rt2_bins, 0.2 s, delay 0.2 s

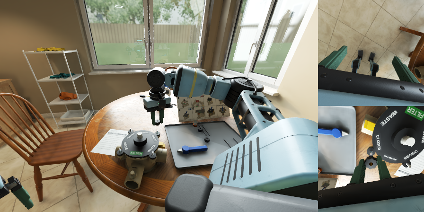R 463 -471 944, 0 0 -100, 50 87 0, 28. L 538 30 928, 0 0 -100, 0 -100 0, 110. Base. Head -56 27. Camera 187 -76 1270, 50 -74 -45, -83 -56 0

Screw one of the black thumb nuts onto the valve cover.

0 127 128 113 128 128 128 255 128 128 128 128 128 128 0 128 128 128 128 128
